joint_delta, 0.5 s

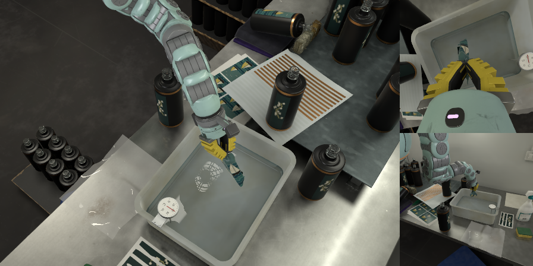R joints -21 0 -25 26 142 26 -29, 537 238 222, 35 27 -90, 61 -79 0, 0. Torso joints 807. Camera 1008 114 1023, -55 8 -83, 13 99 0

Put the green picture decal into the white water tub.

R680491501433513431478500 T502
